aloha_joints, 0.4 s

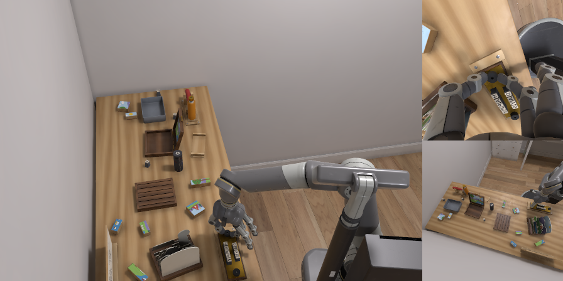R joints -71 12 6 106 -22 74 162, 169 470 51, 0 0 -100, -26 -97 0, 19, tips 0 -23 175, 30 97 176, 0 19 178, -30 94 176. Torso joints 514. Base. Camera -744 479 1433, 71 4 -71, 7 -100 1
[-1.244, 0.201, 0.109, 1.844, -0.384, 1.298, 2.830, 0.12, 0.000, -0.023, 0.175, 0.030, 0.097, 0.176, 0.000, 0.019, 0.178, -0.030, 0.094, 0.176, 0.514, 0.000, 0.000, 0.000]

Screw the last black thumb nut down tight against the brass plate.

[-1.243, 0.201, 0.110, 1.844, -0.384, 1.298, 2.826, 0.14, 0.000, -0.025, 0.175, 0.030, 0.096, 0.176, 0.000, 0.022, 0.178, -0.030, 0.094, 0.176, 0.515, 0.000, 0.000, 0.000]
